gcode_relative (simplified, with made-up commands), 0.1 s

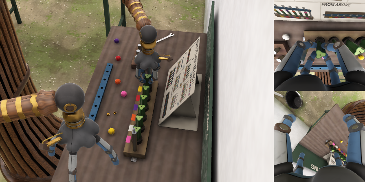R 558 -594 380, 0 0 -100, 0 100 0, 195, tips 0 -110 179, 109 0 179, 0 109 179, -109 0 179. L 672 94 117, -1 0 -100, 71 -71 0, 27, tips 0 23 179, 25 0 179, 0 -24 180, -23 0 178. Base. Camera 858 -1196 1328, -13 69 -71, 99 17 -2

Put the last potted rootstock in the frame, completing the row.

T2 G91 G1 X0.0 Y0.2 Z-4.6 A0.0 B0.0 C0.0 S13.0
